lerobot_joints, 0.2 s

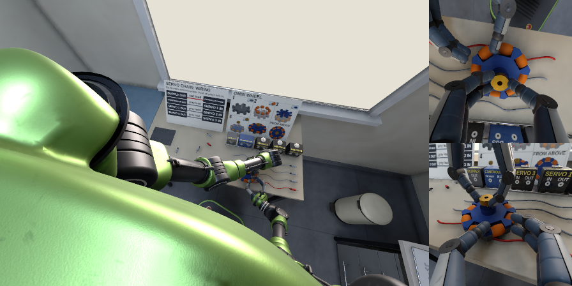R joints 4 -6 46 85 -72 -38, 403 -55 37, 77 55 -32, 60 -80 6, 34, tips 0 -26 145, 12 25 147, -12 25 146. L joints -36 21 49 -20 -105 -31, 434 3 61, -2 0 -100, -37 93 1, 19, tips 0 19 145, 12 -18 146, -12 -17 146. Torso joints 833. Base. Camera 85 31 1017, 38 23 -90, 52 -85 0
{"right_j1.pos": 4.1, "right_j2.pos": -5.7, "right_j3.pos": 46.1, "right_j4.pos": 85.3, "right_j5.pos": -72.2, "right_j6.pos": -38.4, "right_grip.pos": 27, "right_thumb_x.pos": 0.0, "right_thumb_y.pos": -26.2, "right_thumb_z.pos": 145.5, "right_index_x.pos": 11.5, "right_index_y.pos": 25.1, "right_index_z.pos": 147.1, "right_middle_x.pos": -11.5, "right_middle_y.pos": 24.9, "right_middle_z.pos": 146.2, "left_j1.pos": -36.3, "left_j2.pos": 21.0, "left_j3.pos": 48.8, "left_j4.pos": -19.8, "left_j5.pos": -105.2, "left_j6.pos": -31.4, "left_grip.pos": 15, "left_thumb_x.pos": 0.0, "left_thumb_y.pos": 19.1, "left_thumb_z.pos": 144.9, "left_index_x.pos": 11.5, "left_index_y.pos": -17.5, "left_index_z.pos": 145.6, "left_middle_x.pos": -11.5, "left_middle_y.pos": -16.9, "left_middle_z.pos": 145.9, "t1.pos": 832.5, "forward.pos": 0.0, "left.pos": 0.0, "turn_left.pos": 0.0}

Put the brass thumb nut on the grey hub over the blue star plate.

{"right_j1.pos": 3.9, "right_j2.pos": -5.7, "right_j3.pos": 46.0, "right_j4.pos": 85.1, "right_j5.pos": -71.6, "right_j6.pos": -38.3, "right_grip.pos": 26, "right_thumb_x.pos": 0.0, "right_thumb_y.pos": -25.2, "right_thumb_z.pos": 145.5, "right_index_x.pos": 11.5, "right_index_y.pos": 25.0, "right_index_z.pos": 147.3, "right_middle_x.pos": -11.5, "right_middle_y.pos": 24.5, "right_middle_z.pos": 146.3, "left_j1.pos": -40.3, "left_j2.pos": 13.9, "left_j3.pos": 59.1, "left_j4.pos": -36.3, "left_j5.pos": -92.0, "left_j6.pos": -62.8, "left_grip.pos": 4, "left_thumb_x.pos": 0.0, "left_thumb_y.pos": 6.7, "left_thumb_z.pos": 140.6, "left_index_x.pos": 11.5, "left_index_y.pos": -6.8, "left_index_z.pos": 141.8, "left_middle_x.pos": -11.5, "left_middle_y.pos": -7.9, "left_middle_z.pos": 142.9, "t1.pos": 832.3, "forward.pos": 0.0, "left.pos": 0.0, "turn_left.pos": 0.0}
